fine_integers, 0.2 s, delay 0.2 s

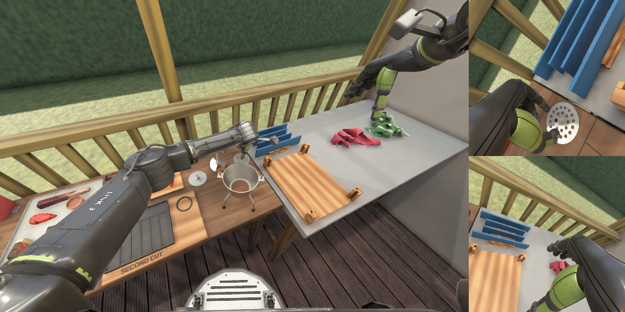R 481 -341 357, 0 0 -100, 100 0 0, 96, tips 15 -12 123, 21 106 124, 4 106 125, -13 107 122, -28 104 102. L 616 -50 46, 1 13 -99, -100 9 0, 18, tips 15 -24 124, 15 -70 126, 6 -43 74, -10 -40 66, -21 -39 59. Base. Camera 103 -4 561, 69 -1 -72, -2 -100 0
48110,-34143,35711,-22198,-22191,-1,9600,1493,-1202,12307,2112,10563,12425,394,10631,12533,-1255,10666,12163,-2815,10435,10224,61591,-4993,4560,-20450,22478,1357,1783,1487,-2384,12403,1543,-6992,12551,613,-4343,7404,-1016,-4005,6583,-2139,-3934,5930,0,0,0

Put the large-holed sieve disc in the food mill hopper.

48118,-34158,35703,-22210,-22199,-1,9600,1492,-1200,12307,2113,10562,12425,393,10631,12533,-1256,10666,12164,-2815,10434,10224,61694,-4863,2703,-20460,22475,1361,1774,1499,-2370,12405,1544,-6951,12491,608,-4341,7412,-1019,-4007,6575,-2105,-3938,5939,-15,-33,1
